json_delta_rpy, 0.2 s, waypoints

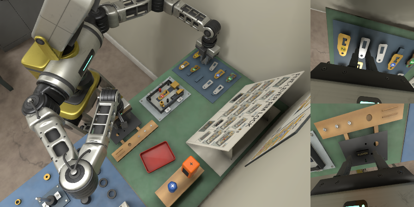R 249 -106 51, 0 0 -100, -49 -87 0, 61. L 521 349 17, 0 0 -100, 87 -50 0, 20. Base. Camera 551 -396 896, -20 43 -88, 95 31 -6

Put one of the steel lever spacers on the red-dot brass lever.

{"left": {"position": {"x": -0.5, "y": -1.3, "z": 14.0}, "grip": 0.15}}
